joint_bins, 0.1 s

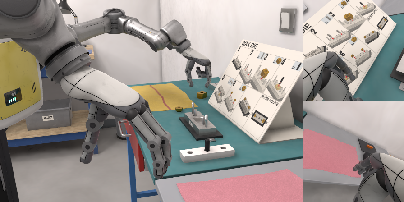R joints 72 93 -59 102 -95 65 -147, 600 -401 1052, 0 0 -100, 100 -5 0, 104, tips 9 -10 133, 25 112 135, 7 113 135, -11 113 131. L joints 67 89 -73 117 64 -52 54, 642 407 957, -1 1 -100, -100 4 1, 27, tips 14 -21 134, 16 -81 136, 6 -47 80, -11 -44 71. Torso joints 641. Base. Camera 749 -801 1278, -23 92 -31, 97 23 -4

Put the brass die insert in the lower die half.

128 128 128 128 128 128 128 255 128 128 128 128 128 128 128 128 128 128 128 128 127 132 129 116 154 137 89 64 128 128 128 128 128 128 128 128 128 128 128 128 128 128 128 128
